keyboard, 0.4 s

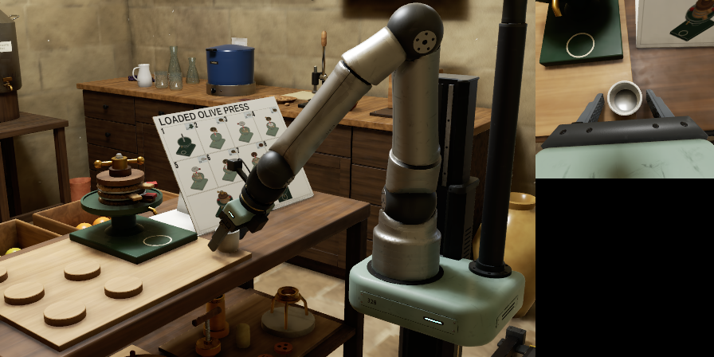R -91 511 1307, -47 80 38, 63 0 78, 76. Base. Camera 548, 0 28 96, 100 1 0

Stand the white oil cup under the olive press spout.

> x40
